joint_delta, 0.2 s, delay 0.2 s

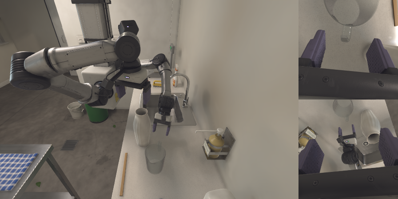R joints 13 134 8 102 -42 98 -61, 329 -441 562, 2 1 -100, -97 25 -2, 94. L joints 110 -16 -119 79 -44 33 -31, 425 -273 220, -10 -52 -85, -98 19 0, 70. Torso joints 448. Base. Camera 460 -853 831, -15 82 -55, 99 17 -1

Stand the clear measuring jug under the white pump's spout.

L485489488491492487503500 B500500500
